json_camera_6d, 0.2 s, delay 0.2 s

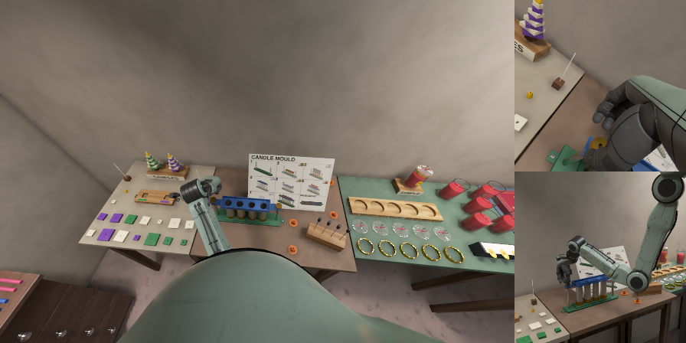R -218 116 870, 0 63 77, 10 -77 63, 43, tips 19 23 149, 31 85 150, 8 85 150, -13 49 79. Base. Camera 923, 0 -63 -78
{"arm": {"position": [-0.218, 0.116, 0.870], "rotation": [-0.995, -0.076, 0.064, 0.099, -0.770, 0.631], "gripper": 0.043, "thumb": [0.019, 0.023, 0.149], "index": [0.031, 0.085, 0.150], "middle": [0.008, 0.085, 0.150], "ring": [-0.013, 0.049, 0.079]}, "base": [0.000, 0.000, 0.000]}

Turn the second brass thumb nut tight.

{"arm": {"position": [-0.218, 0.093, 0.888], "rotation": [-0.995, -0.078, 0.062, 0.099, -0.772, 0.628], "gripper": 0.038, "thumb": [0.020, 0.028, 0.148], "index": [0.031, 0.085, 0.150], "middle": [0.008, 0.085, 0.150], "ring": [-0.013, 0.049, 0.079]}, "base": [0.000, 0.000, 0.000]}
